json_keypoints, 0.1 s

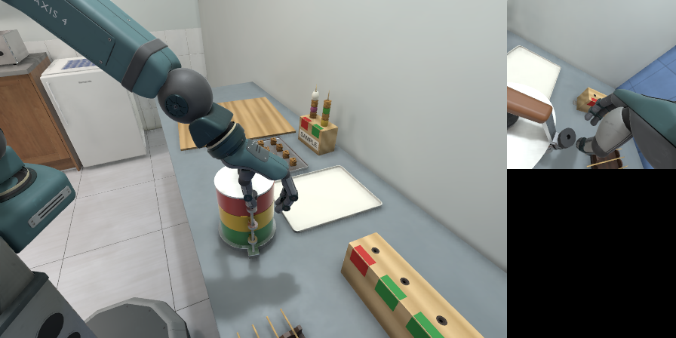R 76 -566 1043, 0 0 -100, 0 -100 0, 33, tips 15 22 124, 24 70 125, 7 71 125. Base. Camera -285 -603 1382, 80 13 -58, 14 -99 -2
{"arm": {"points": [76.0, -565.7, 1163.4, 75.8, -539.1, 1043.3, 76.0, -592.6, 1043.4], "thumb": [14.6, 22.2, 124.4], "index": [24.0, 70.5, 125.4], "middle": [6.6, 70.8, 125.3]}, "base": [0.0, 0.0, 0.000]}

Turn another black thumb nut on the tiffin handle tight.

{"arm": {"points": [103.6, -584.3, 1163.6, 102.1, -557.8, 1043.6, 104.8, -611.1, 1043.7], "thumb": [14.7, 22.6, 124.4], "index": [24.1, 71.3, 125.5], "middle": [6.5, 70.9, 125.2]}, "base": [-0.1, 0.0, -0.001]}
